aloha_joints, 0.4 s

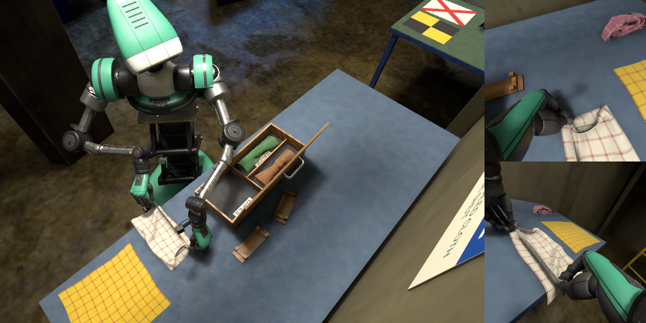R joints 45 37 -64 123 1 -86 95, 489 -55 860, 30 23 -93, 91 -37 20, 0, tips 15 43 124, 22 50 126, 7 51 125, -12 47 121, -28 49 110. L joints 79 21 -71 55 58 -69 89, 695 114 859, 1 -52 -85, -65 -65 39, 0, tips 12 -53 121, 21 -44 123, 7 -56 127, -13 -47 122, -27 -49 110. Torso joints 237. Base. Camera 1130 254 2069, -56 7 -82, 9 100 2
[1.378, 0.370, -1.236, 0.958, 1.009, -1.203, 1.554, 0.00, 0.012, -0.053, 0.121, 0.021, -0.044, 0.123, 0.007, -0.056, 0.127, -0.013, -0.047, 0.122, -0.027, -0.049, 0.110, 0.792, 0.648, -1.124, 2.149, 0.023, -1.505, 1.663, 0.00, 0.015, 0.043, 0.124, 0.022, 0.050, 0.126, 0.007, 0.051, 0.125, -0.012, 0.047, 0.121, -0.028, 0.049, 0.110, 0.237, 0.000, 0.000, 0.000]

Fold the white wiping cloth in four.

[1.366, 0.399, -1.233, 0.994, 1.007, -1.204, 1.560, 0.00, 0.020, -0.083, 0.102, 0.018, -0.026, 0.114, 0.005, -0.040, 0.119, -0.013, -0.047, 0.122, -0.027, -0.050, 0.110, 0.786, 0.622, -1.161, 2.148, -0.048, -1.538, 1.676, 0.00, 0.020, 0.081, 0.101, 0.018, 0.027, 0.114, 0.005, 0.038, 0.119, -0.012, 0.047, 0.121, -0.028, 0.049, 0.110, 0.237, 0.000, 0.000, 0.000]
